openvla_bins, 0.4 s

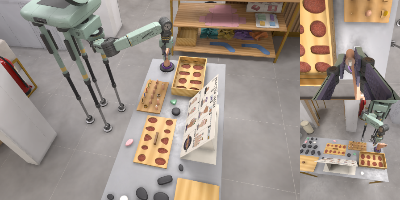R 117 -297 1482, 10 65 75, -96 -13 24, 16. Base. Camera 1125, -10 -65 -75

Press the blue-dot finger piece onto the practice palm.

131 58 145 128 128 128 0 128 128 128
